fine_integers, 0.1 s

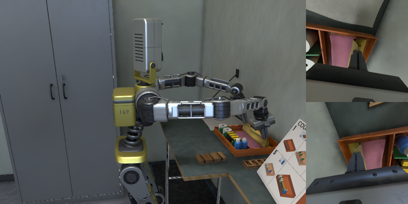R 654 -124 81, 31 10 -95, -95 -5 -31, 2. L 644 88 81, 31 -8 -95, 95 5 31, 2. Base. Camera -30 -1273 674, 8 95 -31, 100 -9 -1
65396,-12357,8142,-20763,19471,-2280,246,64373,8805,8074,19731,20565,2343,242,0,0,0

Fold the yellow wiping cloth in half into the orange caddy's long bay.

64298,-12348,7089,-20941,19681,-1907,89,63341,8784,6983,19947,20839,1866,90,-4,-5,-4
